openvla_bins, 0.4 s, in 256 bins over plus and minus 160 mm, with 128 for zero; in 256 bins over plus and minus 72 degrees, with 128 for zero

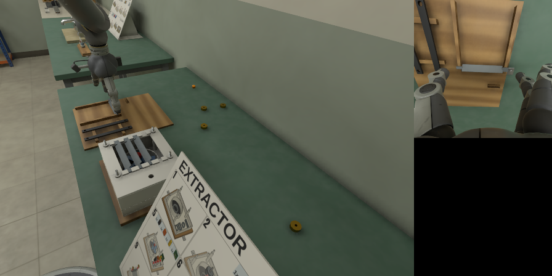R -383 -163 898, -6 77 64, -52 -57 63, 151, tips 0 -88 176, 30 122 159, 0 86 178, -30 125 157. Base. Camera 511, 5 -78 -63

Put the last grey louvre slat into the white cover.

126 146 142 127 128 128 251 128 128 128 128 128 128 128 128 128 128 128 128 128 128 128
